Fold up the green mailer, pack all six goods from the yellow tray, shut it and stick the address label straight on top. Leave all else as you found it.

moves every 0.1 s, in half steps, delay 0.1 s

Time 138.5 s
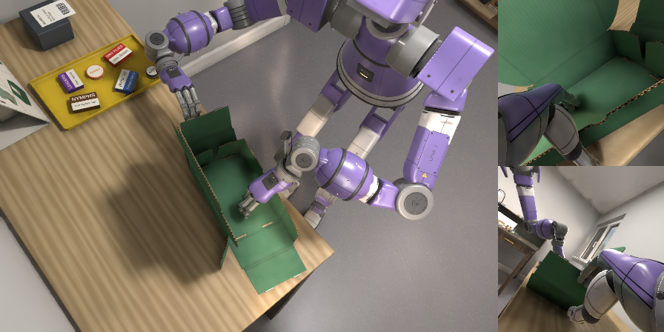C560 R491778447534570438533429438046t515516624i521577625m504577625r488578622e522757532 L541794394507600504586492550096t515508622i521394624m504393625r487393622e630755380

R534488420 Lm501506502
R534484424504500504500
R534488430510500506500
R534500434518500510500
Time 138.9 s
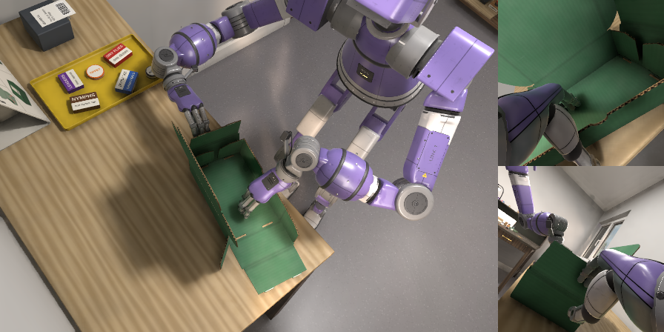C560 R498776431533573440535431436046t515516624i521577625m504577625r488578622e521760526 L541794394507600504586492550096t515508622i521394624m504394625r487393622e630755380

R534510436526502514500
R524516454526502514500
R516518474522500512500 Lt501500500
R512518484522500510500
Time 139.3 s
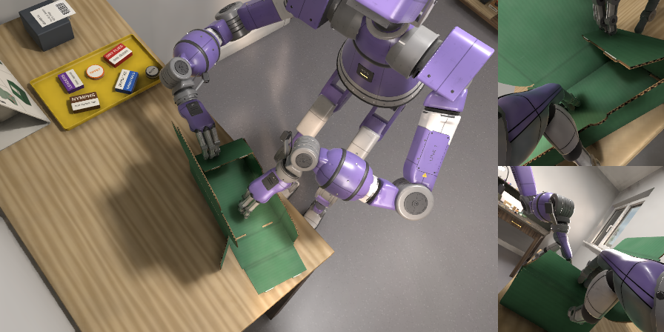C560 R504778420525585453540447425045t515516624i521577625m504575624r488578622e517758522 L541794394507600504586492550096t515508622i521394624m504394625r487393622e630755380

R512518486522500510500t500502500i500499500m500500501r500498500
R508516492520500510500t500504500i500498500
R504512496518500510500t500510499i500495500m500498500r500498500
R504510498518500510500t500510499i500495500m500497500r500495500
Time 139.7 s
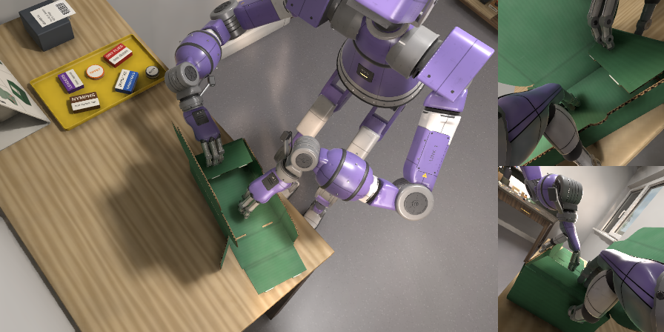C560 R506781419518593467544463418042t515519624i521576625m504576625r488576622e513755519 L541794394507600504587492549096t516509622i521394624m504394625r487393622e630755380

R504512500518500510500t500498500i501500500m500499500r500499500
R504508500512500506500t500496501i500502500 Lm501505503
Rt501495501
Ri500501500
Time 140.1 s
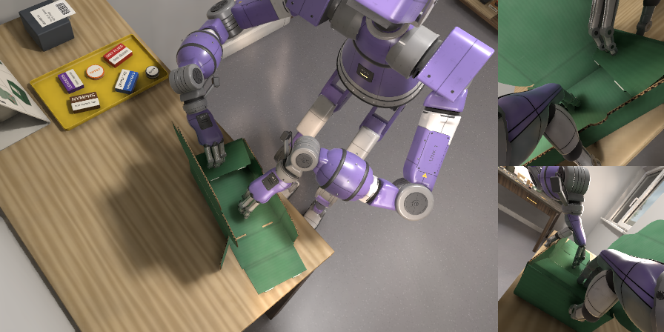C560 R507783419512596477546474415041t515519624i521575625m504576625r488575622e511753518 L541794394507600504587492549096t516509622i521394624m504394625r487393622e630755380

Rt501500500 Lt499499500
R498504498t500501499
hold
Rm501499501 Lm501505501
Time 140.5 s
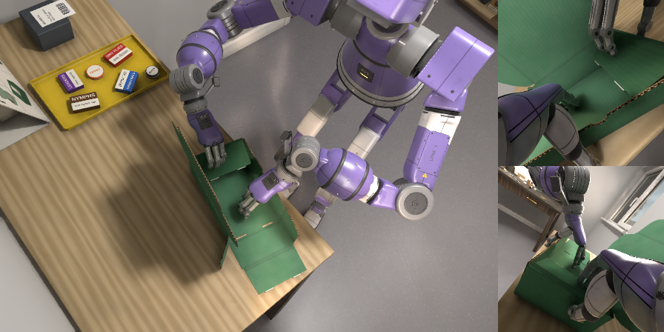C560 R507783419512596477546474415042t515519624i521575625m504575625r488575622e511753518 L541794394507600504586492550096t516508622i521394624m504394626r487393622e630755380

hold
R498502500502500500500t500500501
Rm500499500
hold
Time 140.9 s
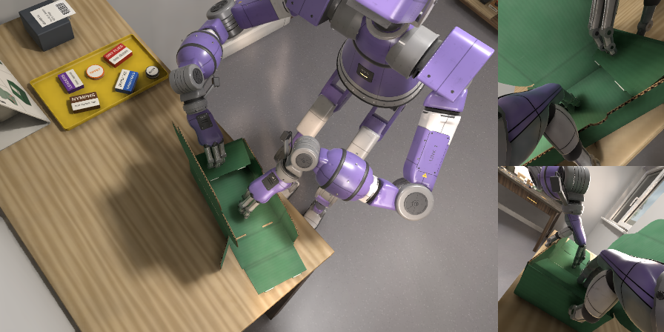C560 R507783419512597477546474415042t515519624i521575625m504576626r488575622e510753518 L541794394507600504586492550096t516508622i521394624m504393625r487393622e630755380

Rt500501500m500498500r500499500 Lm500505502
R500506498508498504500t500502499m500498499r500496500
R500512496522498512500t500508499i500496500m500497499r500495500
R500516496530500516500
R498516498530500516500 Lt501500500
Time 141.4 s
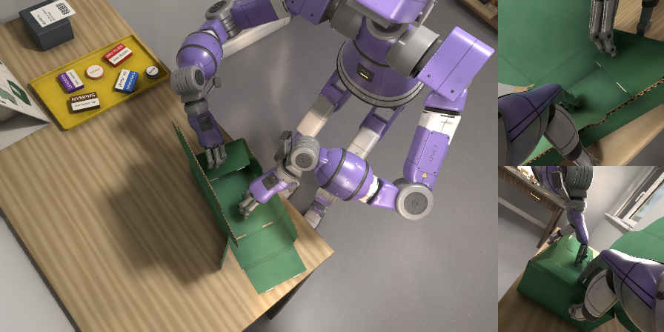C560 R507784419508598484547482414039t515521624i521575625m504575625r488572622e509752515 L541794394507600504587492549096t515508622i521394624m504393625r487393622e630755380

R498516500522500510500t500505499i500497499m500497500r500498500 Lm501506502
R496518504i500497499m500496500r500497500
R496520506i500497500
R494518506t500503500
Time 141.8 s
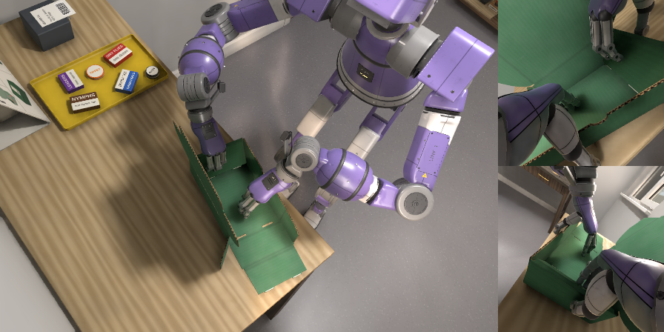C560 R507787420500600500548500412029t515527623i521571625m504572625r488569622e507750510 L541794394507600504587492549096t516508622i521394624m504393625r487393622e630755380

R494514508498500500500i500498500
R492510510492500496500t500502500i500497500m500498500 Lm501506503
R492508508488500492500t500502500i500497500m500497500
R494504506486502492500t500503500i500496500r500498499
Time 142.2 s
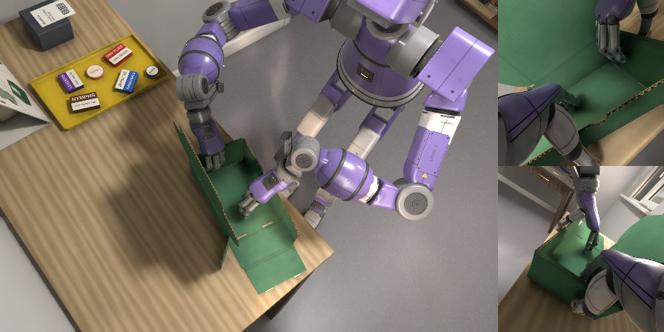C560 R506789421501600497548497412025t515530623i521570625m504570625r488568622e508751513 L541794394507600504587492549096t516508622i521394624m504394625r487393622e630755380

R494502506484502492500t500505499i500495499m500497500
R496500504484500492500t500506498i500494498m500496499
R494500504486500492500t500506498i500493498m500495499
Rt500505499i499493499m500495499 Lt499500500
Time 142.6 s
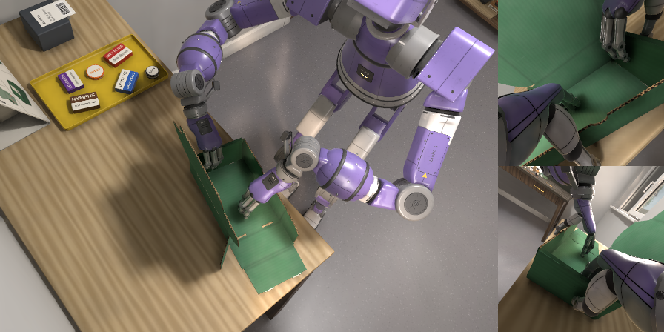C560 R506790422507599486547484413019t516535622i521568625m504569625r487568621e510752518 L541794394507600504587492549096t516508622i521394624m504394626r487393622e630755380

Rt501505499i499492499m500495499
Rt501506498i499491498m500494498 Lm500505502
Rt501508498i500490498m500493498
Rt501509497i500489497m500492498
Rt501510497i500488497r500497499
Rt501511496 Lm501505501
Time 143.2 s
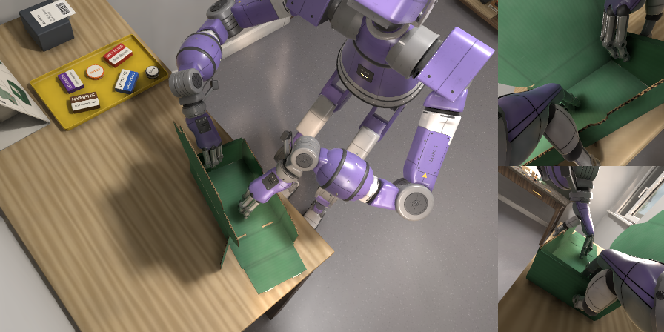C560 R506790422509598483547481414016t516537622i521567625m504568626r487568621e510752518 L541794394507600504587492549096t516508622i521394624m504394626r487393622e630755380

R496500502t501512496i499487496m501492497
Rt501513495
Rt501514495i499486496m500491497
Rt501515494
Rt502516494i500485496
Rt502517493i500485495m501490496
Rt502518492i500484495
hold
Rt502520491i499483494m500489496r501497499 Lm500506503
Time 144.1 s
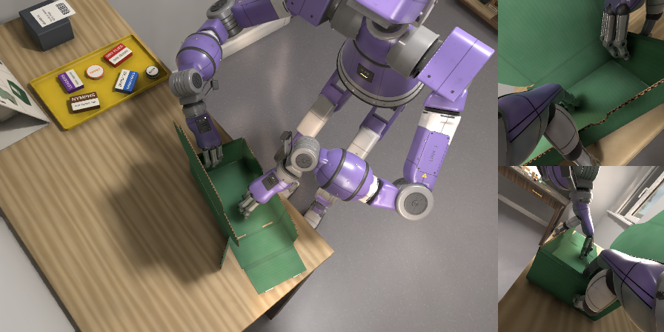C560 R506790422509598483547481414015t516537622i521567625m504567626r487568621e510752518 L541794394507600504587492549096t516508622i521394624m504393625r487393622e630755380

hold
Rt502521491i499482494
Rt503522490i499482494m501489496
Rt503523489i499481493r500497500
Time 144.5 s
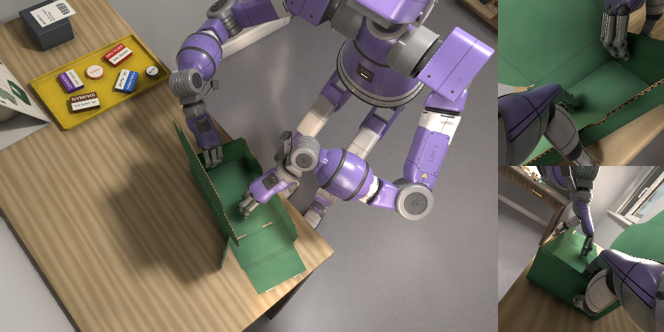C560 R506790422509598483547481414014t515538622i521566625m504567625r488567621e510752518 L541794394507600504587492549096t516508622i521394624m504394625r487393622e630755380

Rt503524488m501489495
Rt503526487i499479492m500487495
Rt503527487i500478492r500496499 Lt501500500
R496498502494500498500
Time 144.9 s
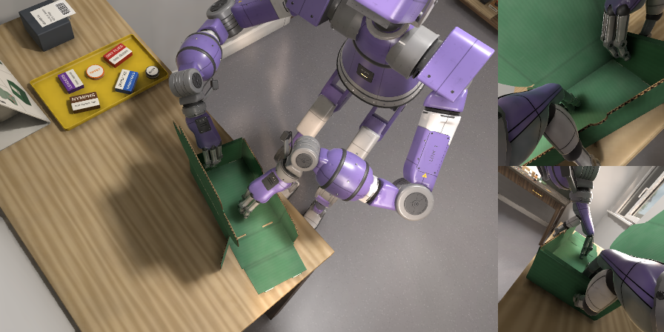C560 R506790422509598483547481414013t516538622i520566625m504566625r488567621e510752519 L541794394507600504587492549096t516508622i521394624m504394625r487393622e630755380

R494498502488500494500t504528486m501487495r500495499e504500516
R496498504484500490500
R496496504482502490500t504529485i498480492m501489496 Lm501505502
R496494500482500492500i498483493r500497500
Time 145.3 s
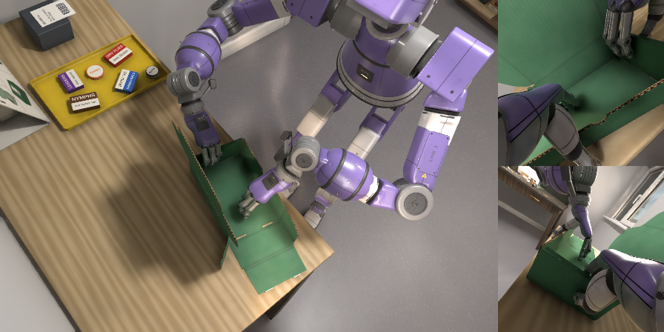C560 R505790423513596477546473415004t516542621i522560624m504560624r488563620e511753521 L541794394507600504587492549096t516508622i521394624m504394625r487393622e630755380

R496494500484500492500i498482493m500491497
R496496500488500494500
Rm500490496r501495499
hold
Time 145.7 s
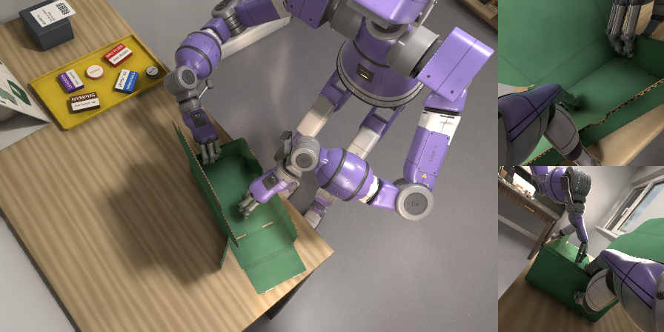C560 R505789423518592466544461419004t516542621i523560625m504561625r487562621e514755523 L541794394507600504587492549096t516508622i521394624m504394625r487393622e630755380

hold
hold
Rt503528485r500495498
Lt499500500
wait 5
Lm501504501
hold
Lt501500500
Rr500494498
hold
hold
Lm500505503
hold
hold
Rt503527486i497481492r501493497
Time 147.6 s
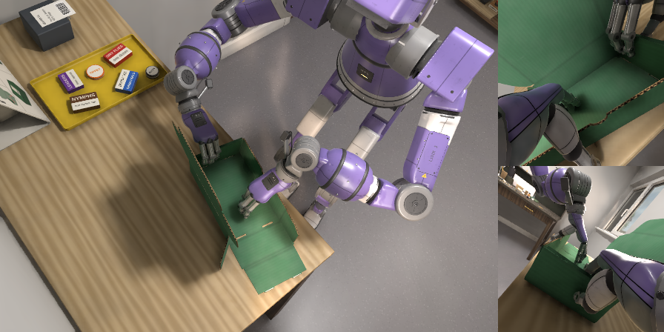C560 R505789423518592466545461419004t516541622i522560625m504560625r487561621e514755523 L541794394507600504587492549096t516508622i521394624m504394625r487393622e630755380

hold
hold
hold
hold
hold
Lm501505502
Lt499500500
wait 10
L512482506e492486490
Ri498482492m500492496r501493497 L520444510e488474482
L514410506t500503501m500501500e480466478
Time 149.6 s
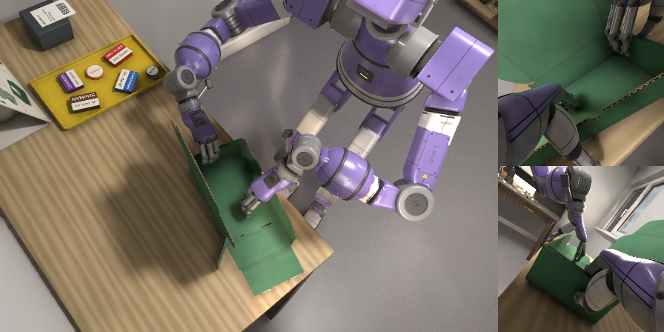C560 R505789422518592466544461419003t516541622i521560625m504560625r488560621e514755523 L542791395509599505586489549096t515508622i521394624m505397627r487393622e630754379

L508406512502500496500t500504501m499497499e472466482
L498430542m499496498
Ri502479491r500498499 L490456572502502498500
L488470588
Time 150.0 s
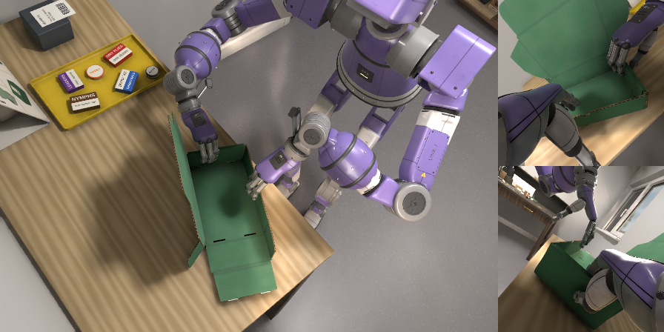C560 R505789422519592466544461419003t517542621i518561625m503559624r488557619e514755523 L543774401511599506586487549096t515512623i521394624m504395626r487393622e624748376

L486472588500502498500m500499500e430498528
L482476590e426476520
L476484588500502498500e424454512
Rt500526486m501493497 L470494586e424446512
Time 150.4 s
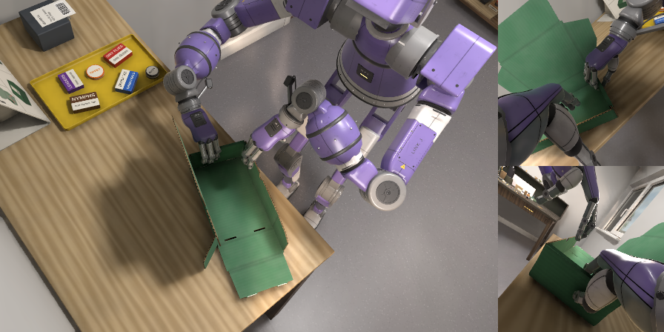C560 R505789422518592466544461419003t518542622i524561625m504559624r488559620e514755523 L539768421512599506587487548096t515512623i521394624m504393625r487393622e609747382

L468504582e428448520
L474514564e448460518
L482522544e468474514
L492516520e486490506
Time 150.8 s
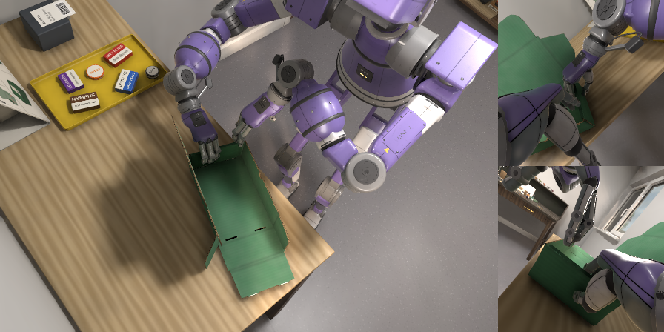C560 R505789423518592466544461419003t518542622i524561625m504559624r488559620e514755523 L533770437513599506587486548096t515512623i521394624m504393625r487393622e594736385

hold
L500502500
hold
Ri496479490m500493497
